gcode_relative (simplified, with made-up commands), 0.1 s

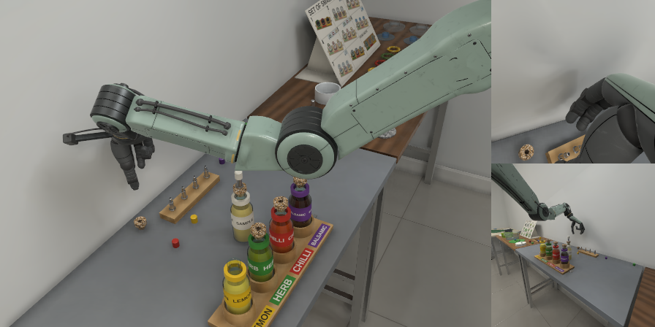R 748 260 185, 0 0 -100, 76 -65 0, 55, tips 20 19 149, 31 93 150, 8 93 150, -13 48 79. Base. Camera -27 702 810, 56 -58 -59, -75 -66 -6

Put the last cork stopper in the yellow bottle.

G91 G1 X5.5 Y0.5 Z-7.8 A-0.1 B0.0 C-1.1 S55.6
